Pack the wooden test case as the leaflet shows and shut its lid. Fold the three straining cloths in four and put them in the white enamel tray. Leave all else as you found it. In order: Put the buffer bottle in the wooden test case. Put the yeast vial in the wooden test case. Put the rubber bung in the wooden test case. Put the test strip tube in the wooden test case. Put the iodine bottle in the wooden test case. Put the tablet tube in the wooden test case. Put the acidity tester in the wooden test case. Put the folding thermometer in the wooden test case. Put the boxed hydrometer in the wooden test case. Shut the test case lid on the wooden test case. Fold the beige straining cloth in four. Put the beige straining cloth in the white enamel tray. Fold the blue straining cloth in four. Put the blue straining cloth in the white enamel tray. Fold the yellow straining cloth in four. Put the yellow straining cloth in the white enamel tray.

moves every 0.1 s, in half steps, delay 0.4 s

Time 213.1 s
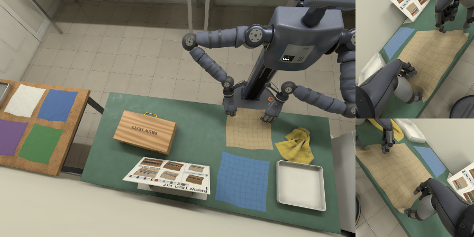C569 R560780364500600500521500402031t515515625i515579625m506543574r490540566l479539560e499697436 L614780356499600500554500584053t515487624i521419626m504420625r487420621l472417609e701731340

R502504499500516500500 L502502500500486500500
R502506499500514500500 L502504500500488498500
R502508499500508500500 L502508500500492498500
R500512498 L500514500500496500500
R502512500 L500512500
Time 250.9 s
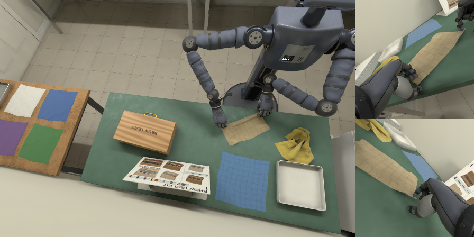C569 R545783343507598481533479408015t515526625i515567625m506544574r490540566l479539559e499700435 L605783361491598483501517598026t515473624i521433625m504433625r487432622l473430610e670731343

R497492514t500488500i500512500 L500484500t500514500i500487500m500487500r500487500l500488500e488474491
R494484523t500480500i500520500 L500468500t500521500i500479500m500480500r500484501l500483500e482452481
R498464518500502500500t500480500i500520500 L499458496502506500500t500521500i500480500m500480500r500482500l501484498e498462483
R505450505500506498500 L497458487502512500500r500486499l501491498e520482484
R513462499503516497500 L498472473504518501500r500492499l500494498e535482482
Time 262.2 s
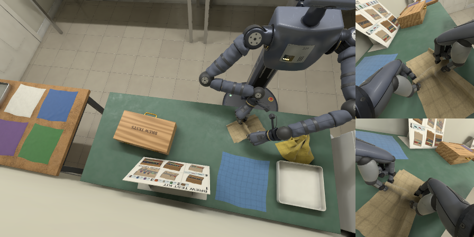C569 R578784346513596474411500454000t516539622i517555623m506545563r490543556l478542551e522741403 L587785323492596528597500526000t516464623i517449624m506455563r490457556l478458551e687711332

R500452498l501499502e485454459 L503452497m500500502
R500454498m500500502e479426443 L503454497502500499500m500500502
R501456496t500501500r500500501e483420444 L505456497r500501501
R501460494500498500500t500502500e490432458 L507460496500498500500
R504464491500492500500e493454478 L512466493500492500500e515466498
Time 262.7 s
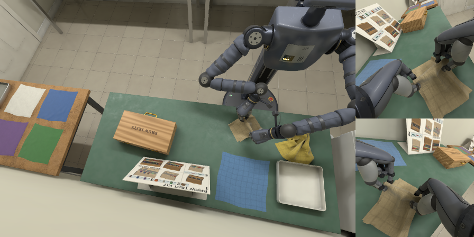C569 R578772346514596474411500454000t516539623i516555624m506545564r490543557l478541552e521738399 L587773323492596528597500526000t516464624i517449625m506455564r490457557l478459552e689704330

R507468487500486500500e494472490 L516470492500488500500
R509474482500484500500i500498500 L519474488500484500500
R510478478502482500500 L522478487500482500500
R510480476500482500500i500497499 L524480485500482500500
R512482474500480500500t500503499 L524482485500482500500
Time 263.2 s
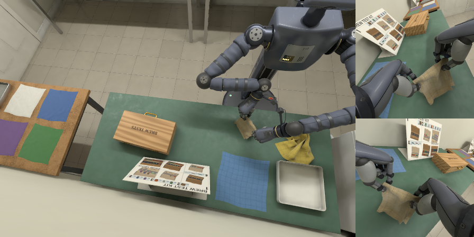C569 R578760344514596474412500452000t516539623i517555624m506545566r490542558l479541553e517720388 L588761322492596528596500529000t516464624i517449625m506455566r490458559l479459553e692696329

R512482474500480500500 L526482486500480500500
R512482474500482500500 L527482484500480498500
R512482474498482500500 L527484484500482498500
R511484474499482498500 L527484484500482500500e523472506
R511484474500482498500 L527484484500482500500e521466507
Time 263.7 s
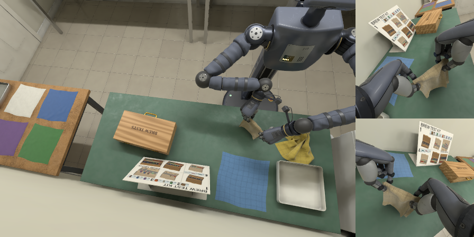C569 R581754338518596477422500438000t515539623i516554624m506545566r490542558l479541553e516715386 L594755318487596527590500544000t515464624i517449625m506455566r490458559l479459553e699688329

R512482474500480500500 L526482486500482500500e519472507
R512482474500480500500 L526482486500482500500
R512482474498482500500 L524484485500482500500
R512484478498484500500 L524486487500484498500
R509486482500486500500 L519486488500486498500
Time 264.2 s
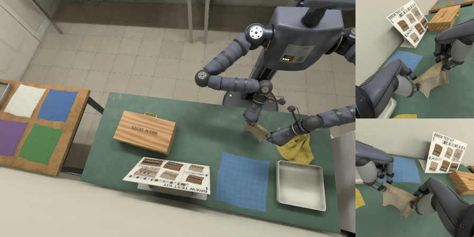C569 R585750331522596481434500425000t516539623i516555624m506545566r490542558l479541553e515712386 L602750313483596524580500560000t515464624i517449625m506455566r490458559l479459553e705680331

R506490485500490500500 L515490491500488500500
R505494489500492500500i501497499 L512494493500492500500
hold
Ri500497499
hold
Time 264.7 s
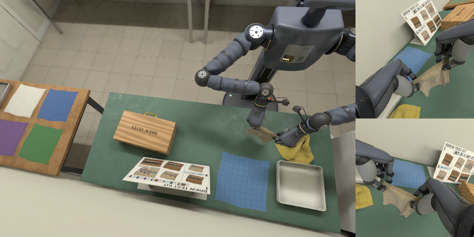C569 R588745324525596485447500415000t516539623i516555624m506545566r490542558l479541553e515709384 L608746309479596521569499572000t515464624i517449625m506455566r490458559l479459553e710675333

hold
hold
R500498500
hold
hold
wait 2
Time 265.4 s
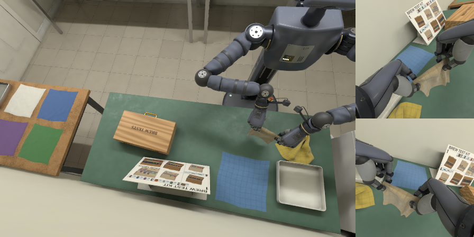C569 R589744323525596486450500413000t516539623i516555624m506545566r490542558l479541553e515708384 L609745308479596520567499575000t515464624i517449625m506455566r490458559l479459553e711675333

B505500500
B518500500
B531500500
B536500500
B531500500
B516500500
hold
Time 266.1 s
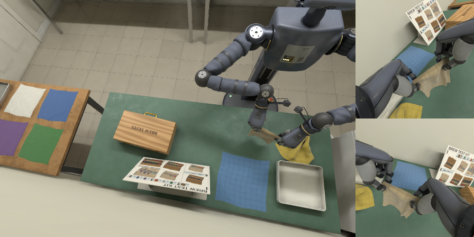C569 R588743321525596485450500413000t516539623i516555624m506545566r490542558l479541553e514708381 L609744307478596520567500575000t515464624i517449625m506455566r490458559l479459553e711675330

hold
hold
hold
hold
hold
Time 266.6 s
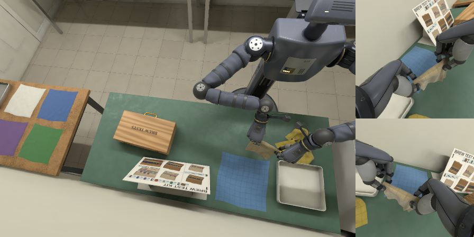C569 R586745305526596487450501413000t516539623i516555624m506545566r490542558l479541553e512708369 L606746291479595521567498574000t515464624i517449625m506455566r490458559l479459553e709674318

hold
hold
hold
hold
hold
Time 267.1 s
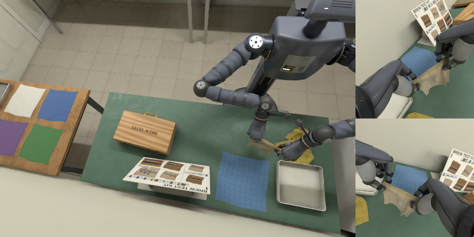C569 R586745307525596486450501413000t516539623i516555624m506545566r490542558l479541553e513708369 L606746292479595521567499575000t515464624i517449625m506455566r490458559l479459553e709675318

hold
hold
hold
R500500500
hold
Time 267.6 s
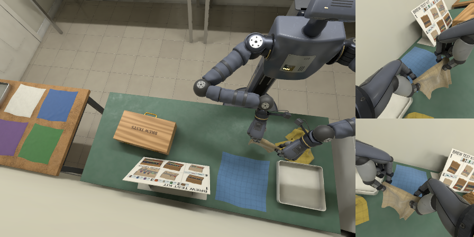C569 R586744308525596486450500413000t516539623i516555624m506545566r490542558l479541553e512708369 L607745293479596520567499575000t515464624i517449625m506455566r490458559l479459553e709675318

hold
hold
hold
hold
hold
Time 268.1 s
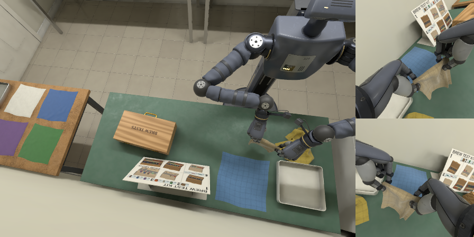C569 R586744308525596486450500413000t516539623i516555624m506545566r490542558l479541553e513708369 L607745293479596520567499575000t515464624i517449625m506455566r490458559l479459553e709675318

hold
hold
hold
hold
hold
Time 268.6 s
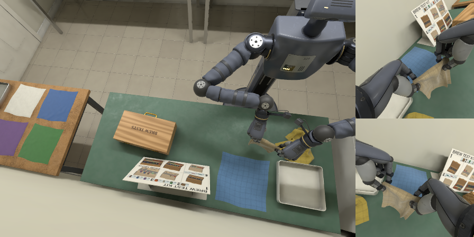C569 R586744308525596486450500413000t516539623i516555624m506545566r490542558l479541553e513708369 L607745293479596520567499575000t515464624i517449625m506455566r490458559l479459553e709675318

hold
hold
hold
hold
hold
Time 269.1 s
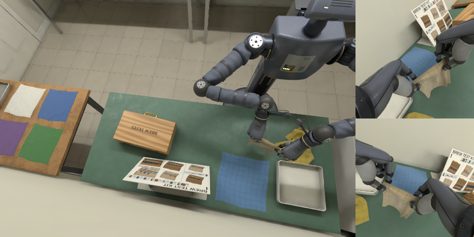C569 R586744308525596486450500413000t516539623i516555624m506545566r490542558l479541553e513708369 L607745293479596520567499575000t515464624i517449625m506455566r490458559l479459553e709675318

hold
R506498491500498500500 L508500492500498500500
R513498479498496500500 L515498481500496500500
R522498468498494501500 L523498473498494501500
R528498462498494501500 L531496466498494501500
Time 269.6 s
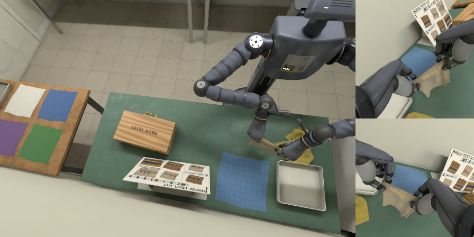C569 R586744308525596486450500413000t516539623i516555624m506545566r490542558l479541553e513708369 L607745293479596520567499575000t515464624i517449625m506455566r490458559l479459553e709675318

R529496458498494501500 L533496465498494501500
R527496457498492501500 L531496464498492501500
R526496459496492499500 L529498464498492501500
R526496459496494499500 L529498464498494501500
R527496457498494501500 L529496466498494501500e517498506
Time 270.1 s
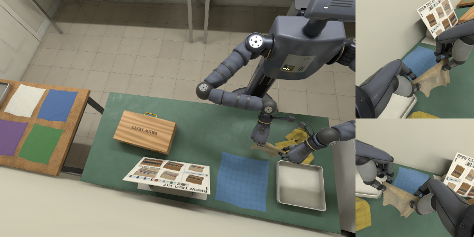C569 R591744301526596486454499411000t516539623i516555624m506545566r490542558l479541553e516709364 L611744288477596518564500577000t515464624i517449625m506455566r490458559l479459553e712675319

R529498458498492501500 L531496464498492501500e513498505
R528498460496492501500 L531496464498492501500e515500506
R526498459496492501500 L531496464498492501500
R527496457498494501500 L529496464498492501500
R526498459498494501500e529492476 L529496466498494501500
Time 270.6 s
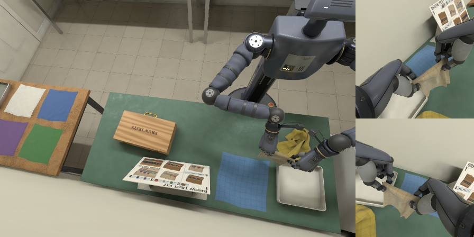C569 R598743289526596485460497408000t516539623i516555624m506545566r490542558l479541553e524709356 L620744278475596515558503581000t515464624i517449625m506455566r490458559l479459553e718676320

R528496460496492499500e528490478 L531496464496494501500
R528496460496492499500 L531496464496492501500
R526496459496494501500 L529498466498492501500
R527498457498494501500 L529498466498492501500
R527498457498492501500 L529498464498492501500
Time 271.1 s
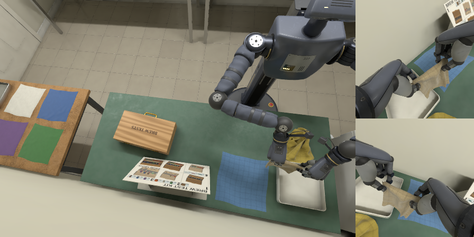C569 R606743278526595485467494406000t516539623i516555624m506545566r490542558l479541553e532708349 L628743267472596511552506585000t515464624i517449625m506455566r490458559l479459553e722677322

R525500459496492501500 L530500462498494501500
R525502459496494499500 L527502463498494501500
R523506458498494500500 L525504465498492501500
R521508458496492501500t500504499i501496499 L525506465498492501500
R521510458496492501500 L524510463496492501500e495506497
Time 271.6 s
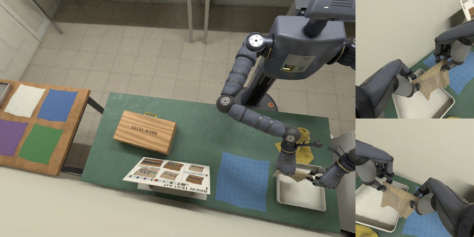C569 R613742266526595485474492404000t516539623i516555624m506545566r490542558l479541553e541707344 L636742257471595506546509588000t515464624i517449625m506455566r490458559l479459553e725679323

R519514457496494501500t500505499i501495499m500500499r500500499l500500499 L522512462496492501500e493508496
R517514457496494501500t500506498i500494498 L520514462496494501500e493514496
R516516459496494499500t500508497i501492497m500500498r500501498 L520516462496494501500
R515518456496494499500t501510497i502491497l500501499 L519518464496492501500
R515520456496494501500t501511496i502490496 L519520464496492501500
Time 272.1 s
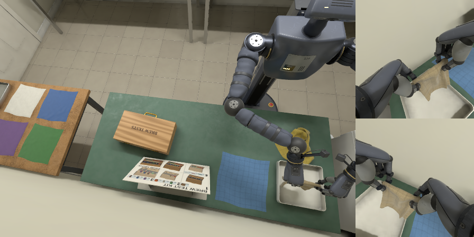C569 R620744254527595484481489402000t516539623i517554625m506545566r490542558l479541553e551708339 L644744247469595502539511591000t515464624i517449625m506455566r490458559l479459553e725682322

R514518458496494501500m500500499 L517520463498492501500
R513516462496494501500r500500499l500500499 L517516465498494501500
R512514468496494499500e539496493 L513514470496494501500
R508512475496496499500e530492495 L510512478
R504506483e524492496 L508508483498496500500
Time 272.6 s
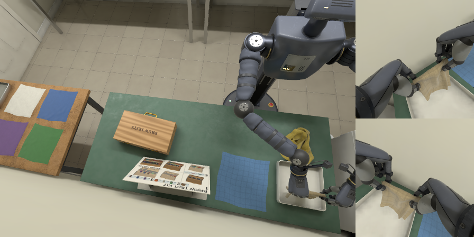C569 R625749241527595483487486402000t516539624i517554625m506545564r490543557l478542552e562709336 L649749236468595496533515593000t515464624i517449625m506455566r490458559l479459553e722687321

R502504490t500509497i501492497
Rt499505499i500495499 L502502499
Rt500504499i500497499m500500501r500500501l501500501
Rt500504499m500500502r500500502l501499502
Rt500505499i501496499r500499502
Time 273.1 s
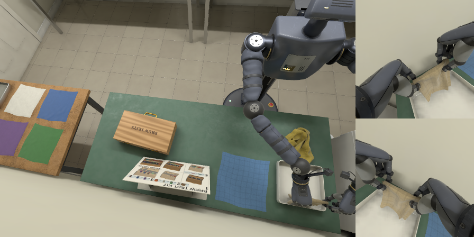C569 R628752233528594481492483402000t516539623i517554625m506545563r490543556l478542551e572707335 L652752228467594493529517594000t515464624i517449625m506455566r490458559l479459553e718692319

hold
Rm500500501
Ri501495498r500500501
Rt500505498
Ri500495498
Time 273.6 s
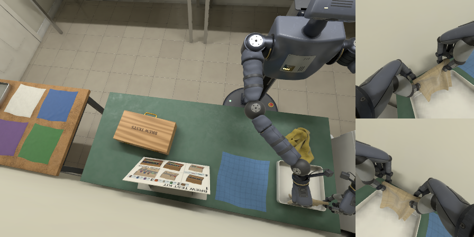C569 R628753233528594481491483402000t516539624i516555625m506545565r490542557l478541552e573707334 L652753228468594492528517594000t515464624i517449625m506455566r490458559l479459553e718692319

hold
hold
hold
hold
hold
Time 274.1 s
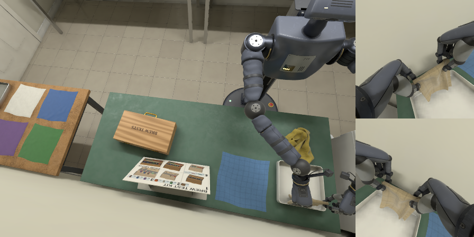C569 R628753233528594481491483402000t516539624i517554625m506545566r490542559l478541553e573707334 L652753228468594492528517594000t515464624i517449625m506455566r490458559l479459553e718692319

hold
hold
R500506500 L500506498
R500512500500498502500 L502512499
R502518500498498501500 L503518503
R501522504 L505520505498502501500
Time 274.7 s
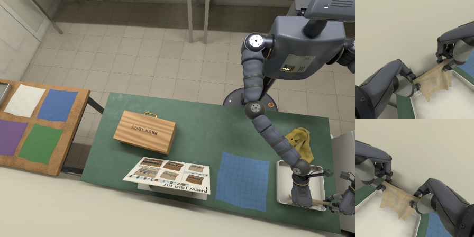C569 R628753233528594481491483402000t516539624i516554625m506545566r490542559l478541553e573707334 L652753228468594492528517594000t515464624i517449625m506455566r490458559l479459553e718692319

R502520515496500501500t500506498i501494498 L505518514496500501500
R503514523494500501500t500505499i501495499 L505514522495500503500i500505498e519486507
R504512528494500501500t500507498i501494498 L506510526493500502500t501494499i501506498m500500499r500499499e521482507
R504512528494500501500t500508498i501492498m500500499r500500499 L504510528493500502500t501493498i501507497m500500498l500499499e519484507
R502512525494500501500t500509497i501491497m500500498r500501498l500501499 L505514528496500501500t501491498i502509497r500499498
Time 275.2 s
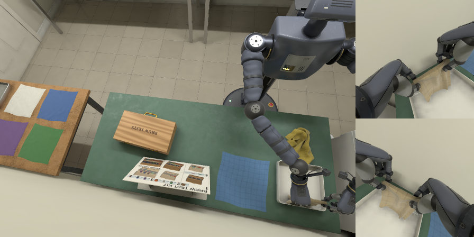C569 R628757233528594480492481402000t516539624i516554625m506545566r490542559l478541553e574710335 L653757229467594491529519594000t515464624i517449625m506455566r490458559l479459553e719695319

R503516523496500501500t500508497i501492497 L506516526496500501500t501490497i502511496m500500498l500499499
R503518523496500499500t500506498i501495498 L504518524496500501500t501491497i501509496l500500499
R504518524496500499500m500500501r500500501 L505518522498500501500t501489497i501511496
R503520521l501499501 L505520522498500501500t500491497i500510496r500499499
R503518521498500501500t500507498i501494498e488510505 L505520522496500501500t501490497i502512496
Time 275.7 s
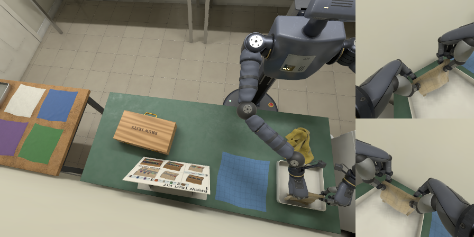C569 R629761240527593474492475403000t516539624i516554625m507545564r490543557l478541552e566714337 L654760235465593486528524593000t516464624i518449625m506455564r490457557l478458552e724691321

R503520521496500501500t500506498e488510505 L505520522t500493498i501508498
R503520521m500499501r500499500e489516510 L505520522498500501500t501491498i502509497
R503520521498500500500e491518510 L503518521496500501500t501492498i501508497
R503520521496500499500 L505520522t501490497i501509497
R503520521 L505520522498500501500t500493498i500506498r499501500
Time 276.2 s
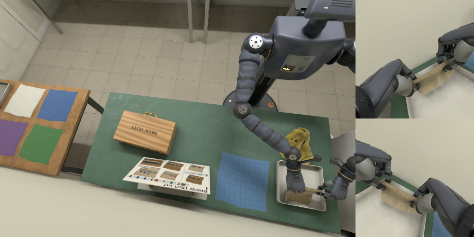C569 R631766246527592471493472404000t516539624i517554625m507545565r490543558l479541553e562719339 L656766241464592483527528592000t515464624i517449625m506455563r490457556l478458551e731699325

R503518521498500501500 L505520522498500501500m500500501r500501501l501500501
R503518521496500501500 L505520522496500501500t500492498i501507498m500500502r500501502
R503520523496500501500 L505518522496500501500t501490497i502509497r500500501
R503520523496500501500t500508498i501493498 L505518522496500501500t501489497i502510497m500499500
R503518521t500506498i501495498 L505520522496500501500t501488496i502511496m500500499r500499499l500500499
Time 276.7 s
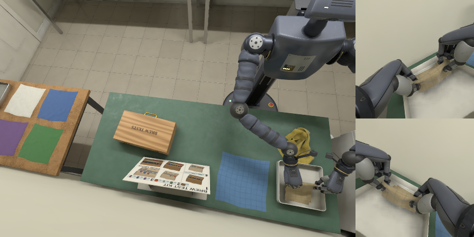C569 R631772252527591468492469405000t516539624i517554625m507544566r490542558l479541553e559724342 L657771247463591481527530591000t515465625i517449625m506455563r490457556l478458551e736707330

R503520521496500499500t500507498i501494498 L505520522496502501500t501486496i502513495
R503520521496500499500t500506498 L505518522t501485495i502514494m500500499r500500499
R502518519496500501500 L503518519498500501500t500489497i500510496
R502514517 L502516517496500501500t500492498i497506498
R502512515498498500500 L503512513m500500501r500500501l500500501
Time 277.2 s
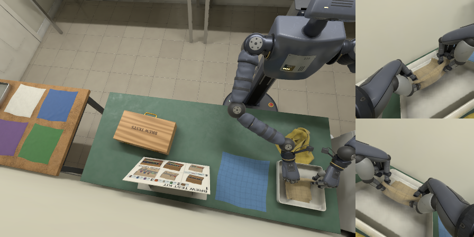C569 R633777258526590465493466406000t516539624i517554625m507544566r490542558l479541553e557729345 L658777253463590477527534590000t516465625i518450625m506455564r490457557l478458552e740716336

R502508509498500500500t500507498 L504508509498500501500i500508497m500501502
R499504504t500508497i501492497m500501499 L501504506t502491497i501510496
Rt500510497i501491497r499501499l500501499 Lt502489497i501511496m500500499
Rt500511496i501490496m500501498r499501498 Lt502488496i502512495r500500499l500500499
R500500502t501512496i502489496l500501499 Lt503487496i503514495
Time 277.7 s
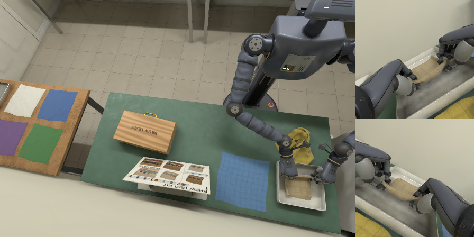C569 R633781262526589462493463408000t516539624i517554625m507544566r490542558l479541553e556734348 L659781258462589474527537589000t514464625i517449626m506455564r490457557l478458552e742722340

Rt501513495i502488495m500500498 Lt503485495i503515494
Rt501511496i502490496l500500499 Lt502487496i501513495
Rt500507498i501493498 Lt501491498i497508497
Rt500506498i501495498m500500501l501500501 Lt501493498i496506497m500500501l501500501
Rt500507498i501494498m500500502r500500501l501499501 Lt502492498i499508497r500500501
Rt500508497i501493497 Lt503489497i501510496
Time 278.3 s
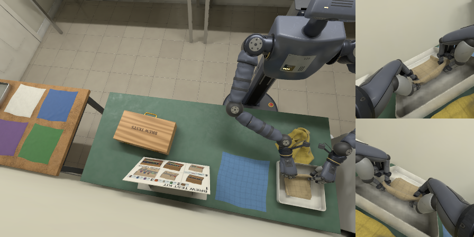C569 R633782263526589462492462408000t516539624i516554625m507545564r490543557l478542551e556735349 L659781258461588474527538589000t515464625i521450625m506455563r490457557l478458551e742723341

Rt500510497i501491497m499500500 Lt503486496i501511496r499500500
Rm500500499r500500499l500501500 Lm500500499
R498500500502500500500t500505498i501495498m500499501r500499501l500500501 L502500500502500499500t503490497i501505498m500500502r500501501l501501501
R500500502504500501500t500497499i500504499m500498504r500500502l501498503e498490493 L501500502504500499500t502499499i499494500m500500506r500502504l501502503
R499498504504500499500t500491500i499509500m500499508r500500505l500499504 L503500503507500498500t502505499i498486500r500502507l501502506
R501498504506500499500t499490501i498510501m500500507r500499504l500499503 L503498503507500498500t502506500i498485500m500500506r500501506
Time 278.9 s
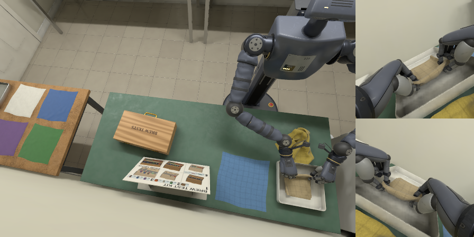C569 R634781263526589462493462408000t516539624i516554625m506545564r490542557l478541552e556735349 L658781258461588474527538589000t513465625i517451625m506455564r490457557l478459552e742723341

R503498505508500500500i499507501 L501498504507500498500m500500502r500500505l500500503
R501500504508500500500t500498500m500500502r500500502l500500502 L499500506507500498500i499496500m500500502r500500502l500500502
R501500504506498499500m500500502r500500502l501500502 L499498504506500499500m500500502r500500501
R501500504506500499500r500500502 L501500506507500498500
R501498506506500499500r500500502l501500502 L501500504507500498500m500501501
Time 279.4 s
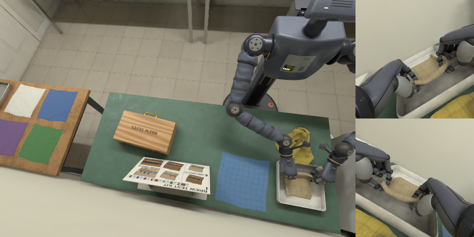C569 R633781263526590465493466406006t515532624i516561625m506543571r490542562l478540556e556733348 L659781259463590478527534590006t515469624i516439625m506455571r490460564l479461557e742720340

R503498505508500500500 L501500504507500498500m500501501
R501498504508500500500r500499501l500500501 L499498504507500498500
R501498504506500499500r500499501 L499500504507500498500
R501500504506500499500 L501500504507500498500
R501500504509500498500 L501498504507500498500
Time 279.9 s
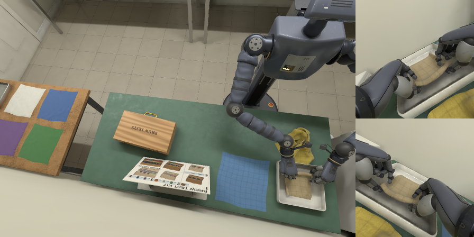C569 R634781265527592471493472404009t515530624i515564626m506544574r490541564l479539558e556732347 L659781260464592484528527592011t515471625i515435625m506456574r490460566l479461559e742716338

R501500504509500498500 L501500506509500498500e495478488
R501500504506500499500 L499500504507500498500
R501498504506500499500 L499498504507500498500
R501498504506500499500 L501500504507500498500
R501498504506500499500 L501500504507500498500
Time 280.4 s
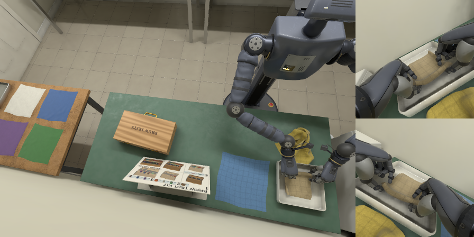C569 R634781266527594478492479402009t515530624i515564626m506544574r490540566l478539559e556730346 L660781261467594490528520594010t515471625i515435625m506457574r490460566l479461559e742712336

R501498504508500500500 L501500504507500498500
R501496504508500500500 L501496504506502499500
R503492505506500499500 L501492504506502499500
R503488505506500499500 L501488506507500498500
R501484506506500499500e496482493 L500484508507500498500
